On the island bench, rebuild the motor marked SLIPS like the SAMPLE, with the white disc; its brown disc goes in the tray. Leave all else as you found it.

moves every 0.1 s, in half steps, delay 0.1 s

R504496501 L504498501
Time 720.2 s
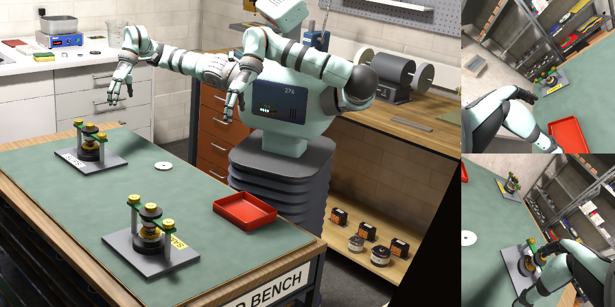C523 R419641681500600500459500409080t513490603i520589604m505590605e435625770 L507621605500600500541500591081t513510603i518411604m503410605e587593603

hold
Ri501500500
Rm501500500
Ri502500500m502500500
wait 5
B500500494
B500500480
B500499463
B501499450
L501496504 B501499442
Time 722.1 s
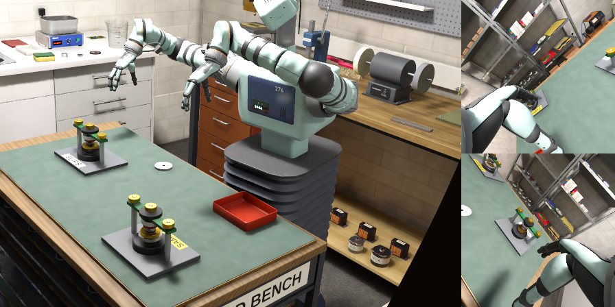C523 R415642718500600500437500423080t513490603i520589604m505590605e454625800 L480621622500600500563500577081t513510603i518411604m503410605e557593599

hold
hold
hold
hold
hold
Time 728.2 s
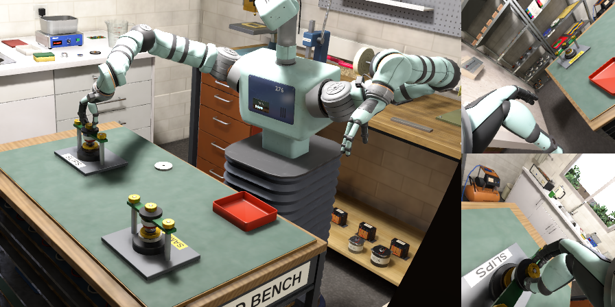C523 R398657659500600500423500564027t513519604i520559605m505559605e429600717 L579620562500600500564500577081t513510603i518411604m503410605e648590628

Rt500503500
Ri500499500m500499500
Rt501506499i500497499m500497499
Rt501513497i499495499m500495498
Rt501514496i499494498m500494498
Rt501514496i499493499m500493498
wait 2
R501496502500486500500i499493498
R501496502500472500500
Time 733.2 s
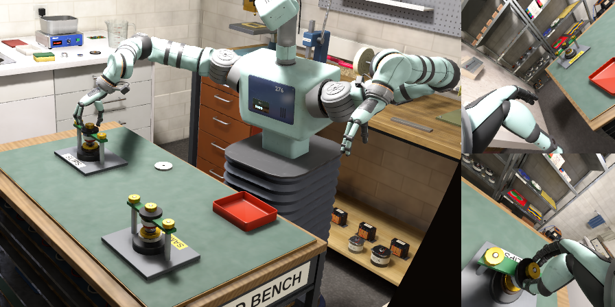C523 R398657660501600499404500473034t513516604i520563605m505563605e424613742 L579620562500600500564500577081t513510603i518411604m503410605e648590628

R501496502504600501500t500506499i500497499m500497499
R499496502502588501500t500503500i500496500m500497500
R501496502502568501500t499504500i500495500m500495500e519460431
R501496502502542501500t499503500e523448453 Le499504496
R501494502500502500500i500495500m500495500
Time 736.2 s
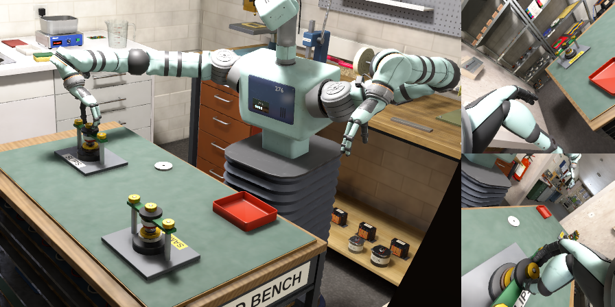C523 R398656660500600500576500435033t513517604i520562605m506563606e424623728 L579620562500600500564500577081t513510603i518411604m503410605e648591628

R503498503500542500500
R501496502500564500500
R501496502500584500500
R503496505498598499500
R503498503498606499500
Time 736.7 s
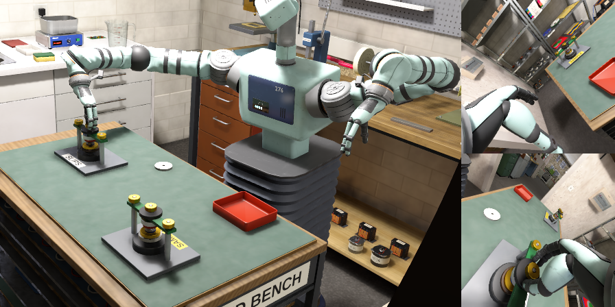C523 R398656660500600501538501408034t513516604i520563605m506563606e423622742 L579620562500600500564500577081t513510603i518411604m503410605e648590628

R504498501498608499500
R504496499499608502500
R502496499500608500500
R500496500498610499500
R500496500499610502500
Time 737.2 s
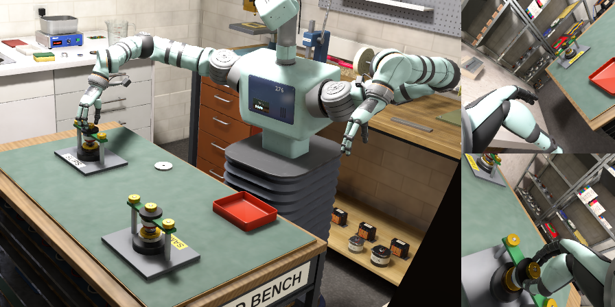C523 R399657660501600501433502426034t513516604i520563605m506563606e425612750 L579620562500600500564500577081t513510603i518411604m503410605e648591627

R500496500499610502500e493484427
R500496500499610502500
R502496501502608501500t500502500i500498500m500497500
R502496501504602501500t500505500m500497499
R502496501504592501500t500503500
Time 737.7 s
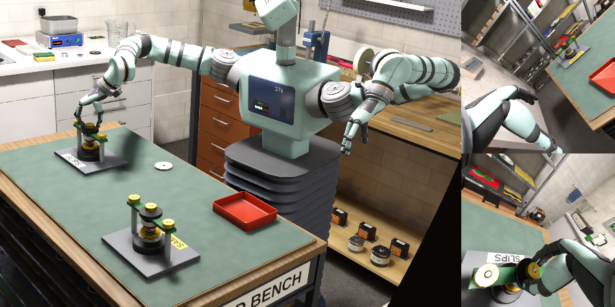C523 R398657660501600499400501509034t513516604i520562605m506563606e425609733 L579620562500600500564500577081t513510603i518411604m503410605e648591628

R502496501502574501500t500505500i500495500m500494500
R501496502502550501500t500504500i500495500m500496500e520464448 Le499502496
R499496504500508500500t500504500i500495500m500495500
R501494504500468500500t500502499i499499499m500499499
R501496504500438500500t500507498i499497499m500497499
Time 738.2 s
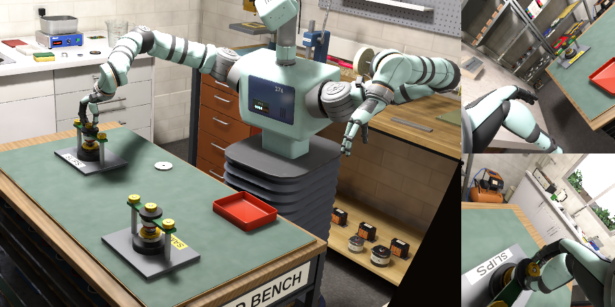C523 R398657659500600500419500559023t513522605i520557606m506558605e428601719 L579621562500600500564500577081t513510603i518411604m503410605e648591628

R501498502500416500500t500512496i499495498m500495497
R501496504498402499500t500513497i499494499
R501496504498396499500i499493499m499493498e492524589
R501496504500392500500
R501496504500390500500i499493498
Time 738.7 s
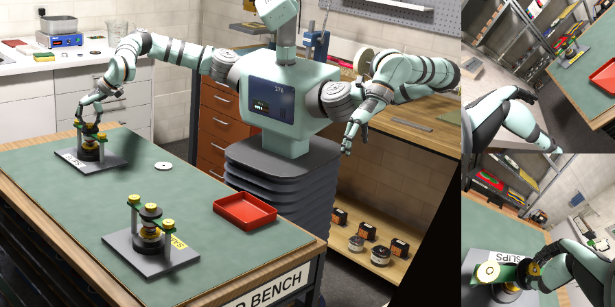C523 R399657659500600500401500484020t513524604i520557605m505557605e425608739 L579620562500600500564500577081t513510603i518411604m503410605e648591628

R499496504499390498500m500493498
R499496504499390498500
R499496504498390499500
R499496504498392499500
R499496502499392498500
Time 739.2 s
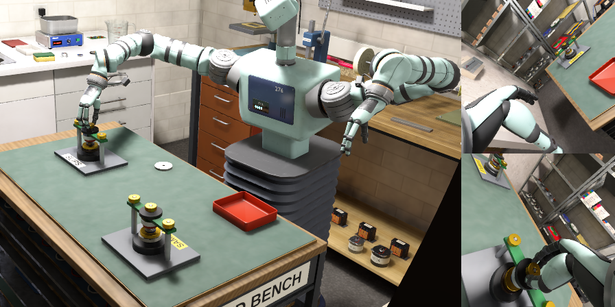C523 R398656660500600502465501406020t513524604i520557605m505557605e426612752 L579620562500600500564500577081t513510603i518411604m503410605e648591628

R499496502499392498500
R500496500497398497500
R500496500499408498500t500509497i500495499m500495498
R500496500500426500500t500503499i500498499m500498499
R502496501500446500500t500499500i500501500m500501500e504518432
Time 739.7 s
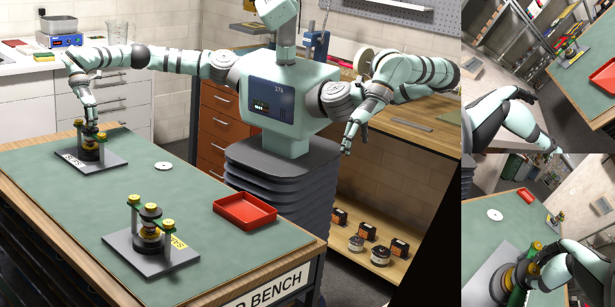C523 R398656660500600500557500418020t514524604i520557605m505557605e423621737 L579620562500600500564500577081t513510603i518411604m503410605e648591628

R502496501500472500500t500499500i499501500m500501500
Rt499499500i500502500m500502500
R503496503500498500500t499498500i500503500m500503500
Rt499494500i500505500m500505500
Rt499494500i500503500
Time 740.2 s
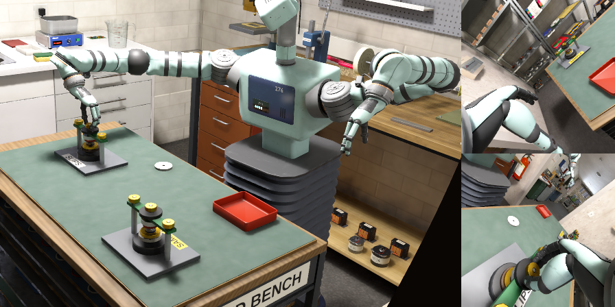C523 R398656660500600500576500435025t514521604i520559605m505559605e423623728 L579620562500600500564500577081t513510603i518411604m503410605e648591628

Ri500502500
R501498502500504500500
R501498502500520500500
R501496502500540500500
R503496503500564500500
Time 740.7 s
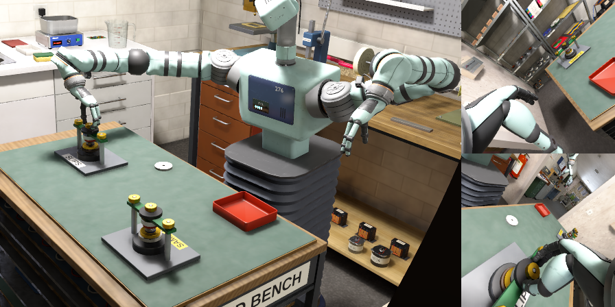C523 R398656660500600500571500430035t513516604i520563605m505563605e423623730 L579621562500600500564500577081t513510603i518411604m503410605e648591628

R503498503500584500500
R501498504498596499500
R501496502498604499500
R504496501500608500500
R504496499500608500500
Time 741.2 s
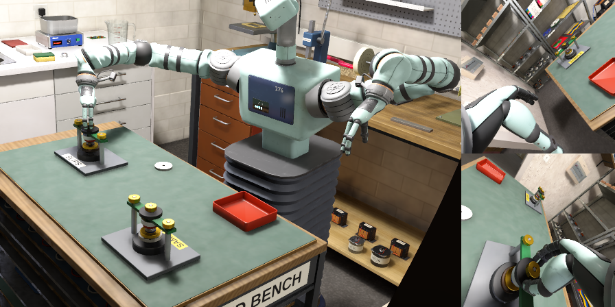C523 R398656660500600501499501400035t513515604i520563605m505563605e424618750 L579620562500600500564500577081t513510603i518411604m503410605e648591628

R502498499498608501500
R502498501498610501500
R502496501500610500500e493480448
R500496500500610500500
R500494500501610502500
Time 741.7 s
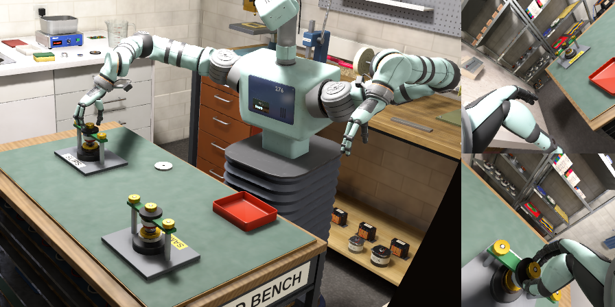C523 R399657660501600500414501450035t513515604i520563605m505563605e425611747 L579620562500600500564500577081t513510603i518411604m503410605e648591627

R500494500501610502500t500503500i500498500m500497500
R500496500502602501500t500504500i500499500m500499500
R502496501502592501500t500508499i500497500m500497499
R501496502504572501500t500504500i500496500m500496500
R501496502502548501500t500503500i500496500m500495500e520468448 Le501502496
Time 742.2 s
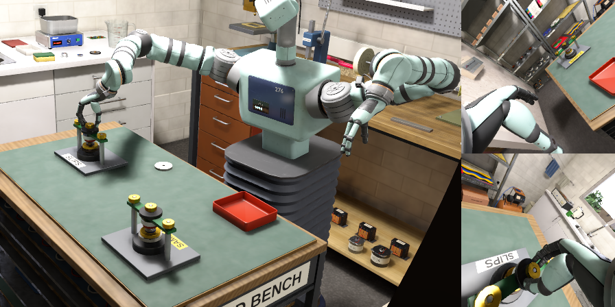C523 R398656659500600499413501550028t513521604i520561605m505561605e427604721 L579621562500600500564500577081t513510603i518411604m503410605e648591628

R501496502500510500500t500502500i500496500
R501494504500470500500t500499500i500501500m501500500
R501498504500438500500t500504499i500498499m500498499
R501498504500416500500t501509498i499495499m500496498
R501498504500402500500t501512497i499493499m500494498
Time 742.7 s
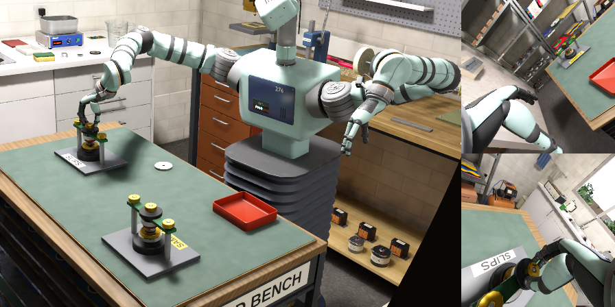C523 R399656659500600500408500540024t513522604i520559605m505558605e427603725 L579620562500600500564500577081t513510603i518411604m503410605e648591627

R501498502498394499500t501511497
R499496502499392498500t501512497i499492498m500494498e500516584
R501496502501390498500
R501498502498390499500m500494498
R501498502498390499500
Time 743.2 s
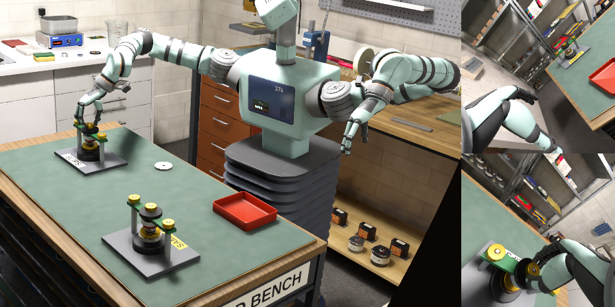C523 R398656660501600501417501445020t513525604i520558605m505557604e425609747 L579620562500600500564500577081t513510603i518411604m503410605e648591627

R501496502498392499500
R499498502499392498500
R500496500498390499500
R502496501498392499500
R502496501500398500500
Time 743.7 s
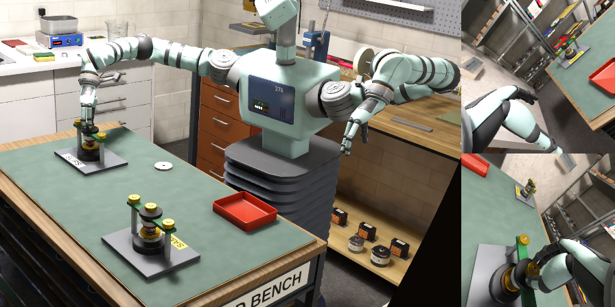C523 R398656660501600501505501400020t513524604i520558605m505557604e425616749 L579620562500600500564500577081t513510603i518411604m503410605e648591627

R502496501499406502500t501509498i500494499m500495499
R504496501499426502500t500503500i500498500m500498500
R504496501500448500500t500499500i500501500m500501500e503516434
R503496503500472500500t500499500i500502500m500502500
Rt500499500i500503500m500503500
